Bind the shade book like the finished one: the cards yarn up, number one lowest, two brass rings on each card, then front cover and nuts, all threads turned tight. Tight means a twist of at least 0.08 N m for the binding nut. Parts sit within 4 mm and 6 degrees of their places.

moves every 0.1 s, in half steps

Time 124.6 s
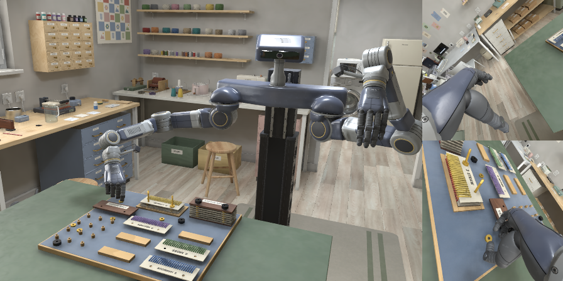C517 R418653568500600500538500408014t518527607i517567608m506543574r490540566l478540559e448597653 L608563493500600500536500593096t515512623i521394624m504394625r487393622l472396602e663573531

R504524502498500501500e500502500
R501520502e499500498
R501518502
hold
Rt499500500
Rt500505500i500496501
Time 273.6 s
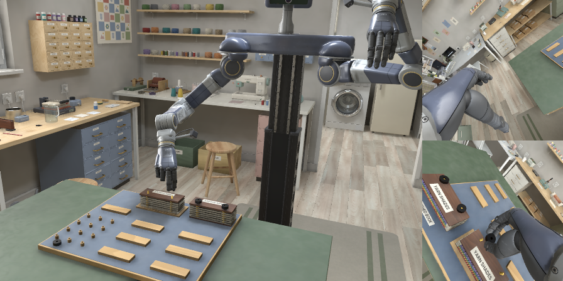C517 R469629550500600500512500401015t516531624i524560625m506563625r490543555l478541551e470583653 L616513513500600500536500593096t515512623i521394624m504394625r487393622l472396602e672523552

R512518504
R505518504
R499516503
R498512501
R499510498
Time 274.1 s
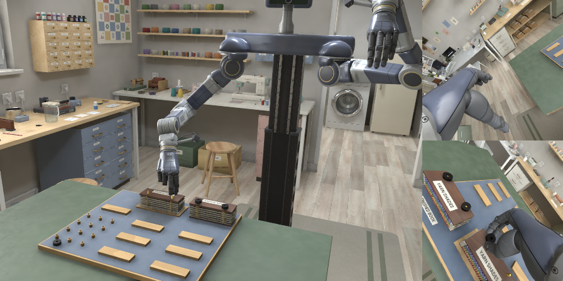C517 R470633550500600500512500401015t516531624i524560625m506563625r490543555l478541551e472585653 L616513513500600500536500593096t515512623i521394624m504394625r487393622l472396602e672523552

R499508498
R499506498
R500506500
R501508502t500517495
R500508504
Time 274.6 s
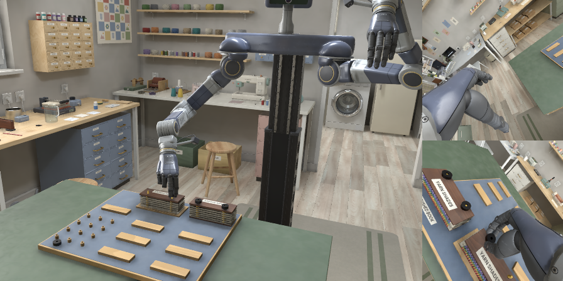C517 R470635549500600500512500401015t516531624i524560625m506563625r490543555l478541551e472585652 L616513513500600500536500593096t515512623i521394624m504394625r487393622l472396602e672523552

R500506504
R499506503e495494499
hold
hold
hold
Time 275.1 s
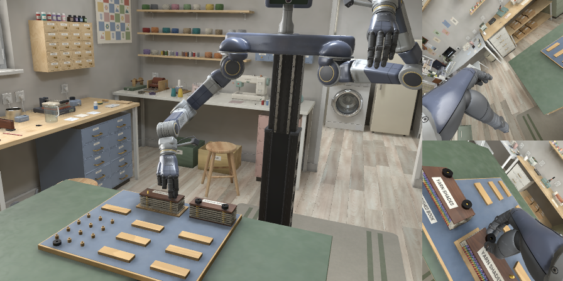C517 R470636550500600500512500401015t515531625i524560625m506563625r490543555l478541551e472585652 L616513513500600500536500593096t515512623i521394624m504394625r487393622l472396602e672523552

R501500502500522500500t501516495i498493498m500492497
R501500502500546500500t501515495i499494498
R503502501500568500500t501514495m500493497
R502502499500586500500t501513496
R502500499500594500500i499495499
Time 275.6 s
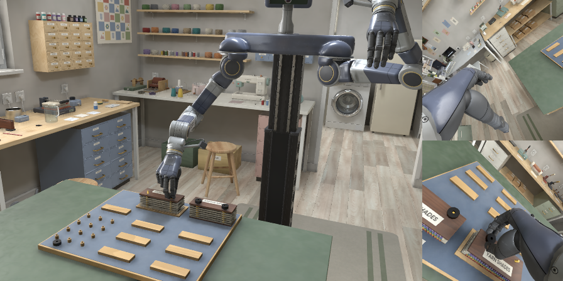C517 R470636549500600500465500406016t514531624i524560625m507563625r490543555l478541551e483593652 L616513513500600500536500593096t515512623i521394624m504394625r487393622l472396602e672523552

R502500499500594500500t502513497e549532454
R500502500500594500500
R500502500501594502500e509502429
R498502501501594502500
R498502501501594502500
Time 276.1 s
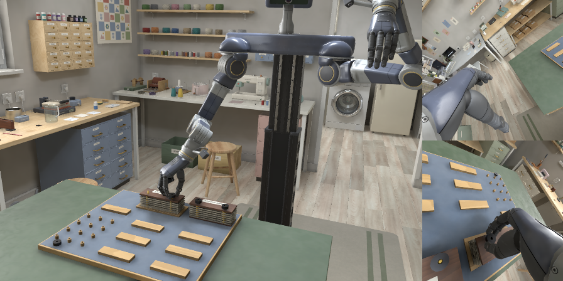C517 R469636549500600500405500468016t515530625i524560626m507563625r490543555l478541551e491598636 L616513513500600500536500593096t515512623i521394624m504394625r487393622l472396602e671523552

R498502501500596500500e496472404
R498502501500592500500
R500500500500576500500
R501500502500556500500t503512496
R501500502500530500500
